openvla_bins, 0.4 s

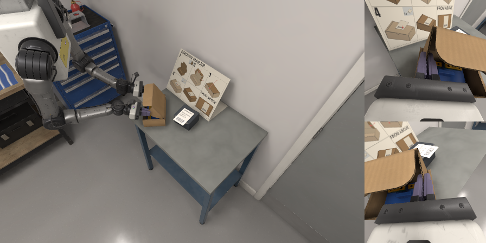R -201 -52 1273, 97 15 18, -1 81 -59, 2. L -207 -201 1389, 97 9 24, 8 78 -63, 2. Base. Camera 1949, -1 -61 -79

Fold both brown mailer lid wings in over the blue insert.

124 132 134 128 141 117 1 124 132 133 129 142 118 0 128 128 128
